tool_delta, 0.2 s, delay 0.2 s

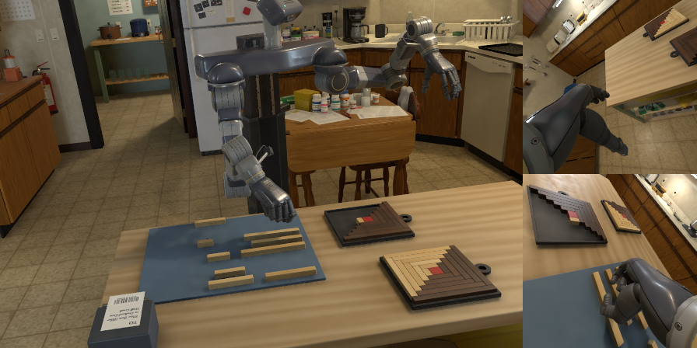R 1 644 1200, 3 100 5, 77 1 -64, 10, tips 18 29 106, 18 65 108, 6 44 74, -10 40 65, -22 39 59. L 567 412 1611, 0 100 0, -42 0 91, 96, tips 15 12 123, 21 -106 124, 4 -106 125, -13 -107 122, -28 -104 102. Base. Camera 696, -3 38 92, 100 8 0

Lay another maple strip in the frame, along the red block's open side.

R419426496497499544499t500500500i500499500m500500500r500500500l500500500 B500500500
